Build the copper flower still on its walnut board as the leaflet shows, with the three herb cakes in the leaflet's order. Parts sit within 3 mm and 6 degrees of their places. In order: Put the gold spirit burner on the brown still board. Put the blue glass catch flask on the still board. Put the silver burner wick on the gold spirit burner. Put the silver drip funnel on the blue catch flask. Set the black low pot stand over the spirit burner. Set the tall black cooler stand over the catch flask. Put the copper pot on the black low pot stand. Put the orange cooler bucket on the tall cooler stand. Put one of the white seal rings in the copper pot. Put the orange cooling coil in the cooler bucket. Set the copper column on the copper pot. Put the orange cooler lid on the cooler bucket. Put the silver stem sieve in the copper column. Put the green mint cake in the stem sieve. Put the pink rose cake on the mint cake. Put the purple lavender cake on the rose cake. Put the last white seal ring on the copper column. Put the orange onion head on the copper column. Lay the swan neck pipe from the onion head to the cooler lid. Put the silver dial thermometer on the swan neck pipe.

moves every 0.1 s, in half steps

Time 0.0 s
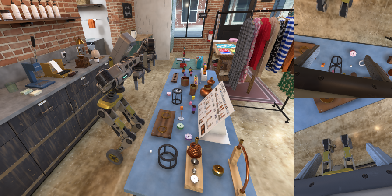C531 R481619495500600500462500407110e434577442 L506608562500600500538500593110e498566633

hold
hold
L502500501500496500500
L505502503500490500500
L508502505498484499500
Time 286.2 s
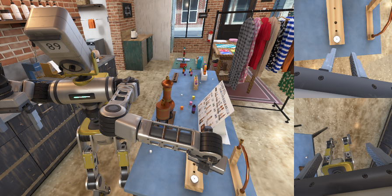C531 R385580344500600500400500497110e318539365 L545627333521592532584500445035e466570339

hold
hold
L508498503500508500500
L515498507499518502500
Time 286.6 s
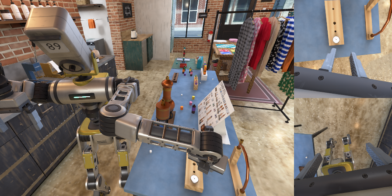C531 R385580344500600500400500497110e318539365 L547627334522592531581500442035e466570339

L516498508497522501500
L517498506497522501500
L521496509499524502500
L525496509499528502500
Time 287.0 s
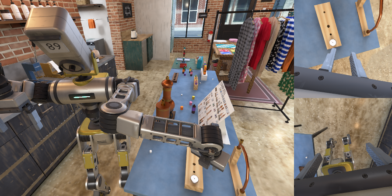C531 R385580344500600500400500497110e318539365 L551627335526593525569500428035e467567339

L528496511499534502500
L528496511499536502500
L527496513499536502500
L528494511498536503500
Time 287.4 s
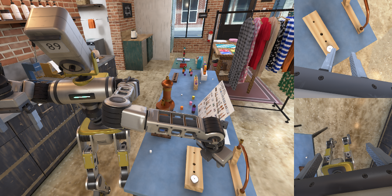C531 R385580344500600500400500497110e318539365 L557626338530594516547500412035e470563340

L530494512498538503500
L528496511499538502500
L527496513499536502500e528466511
L527496513499536502500
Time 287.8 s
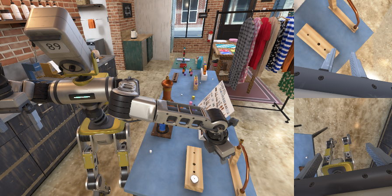C531 R385580344500600500400500497110e318539365 L564625341531595506520500402035e476556342

L527494513501538503500
L528496511501538503500
L528496511500538504500
L527494513500536504500
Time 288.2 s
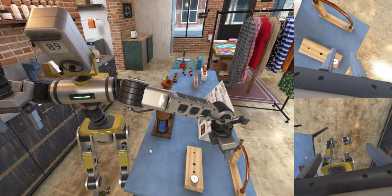C531 R385580344500600500400500497110e318539365 L570624343529596498491500400035e484550345

L527494513501536503500
L526496512501538503500
L526496512501538503500
L527496513501536503500
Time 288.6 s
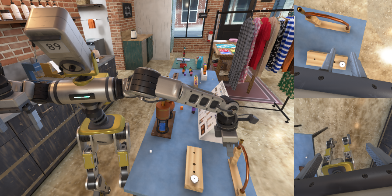C531 R385580344500600500400500497110e318539365 L576623346525596490463500407035e493545350

L527496513502536501500
L526496515502536501500
L526494515501538503500
L526494515501538503500
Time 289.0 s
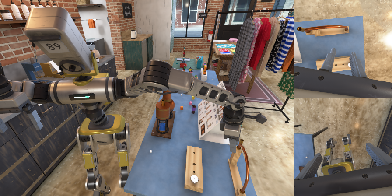C531 R385580344500600500400500497110e318539365 L582622349520597484438500421035e503542356

L526496515502536501500
L525496514502536501500
L525496514503536502500
L526494515503536502500
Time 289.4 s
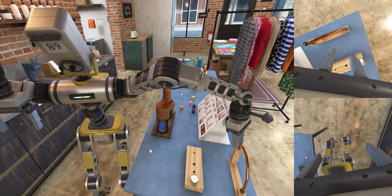C531 R385580344500600500400500497110e318539365 L587621352513597482419500442035e512541362

L526496515502536501500
L526496515502536501500
L526496515502538501500
L526496515502538501500
